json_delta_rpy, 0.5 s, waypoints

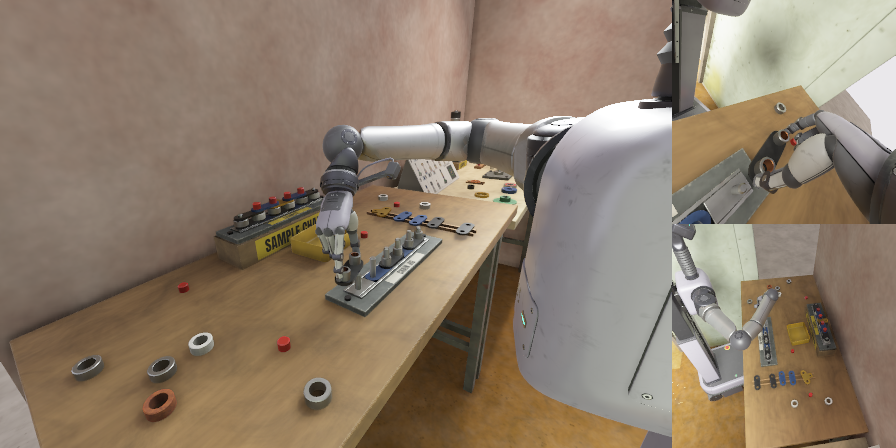R 350 -134 96, -15 0 -99, -3 100 0, 45, tips 13 0 104, 12 78 106, 5 38 53, -8 35 47. Base. Camera 175 265 340, 40 -83 -38, -91 -41 -6

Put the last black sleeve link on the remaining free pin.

{"arm": {"position": {"x": -8.5, "y": -67.7, "z": -5.2}, "rotation": {"roll": -0.2, "pitch": 0.1, "yaw": -16.1}, "grip": 0.37, "thumb": {"thumb_x": 0.1, "thumb_y": 9.1, "thumb_z": 0.8}, "index": {"index_x": 1.0, "index_y": -8.6, "index_z": 0.5}, "middle": {"middle_x": 0.0, "middle_y": 0.0, "middle_z": -0.1}, "ring": {"ring_x": 0.0, "ring_y": -0.5, "ring_z": 0.7}}, "base": {"forward": -0.1, "left": -0.1, "turn_left": 0.0}}
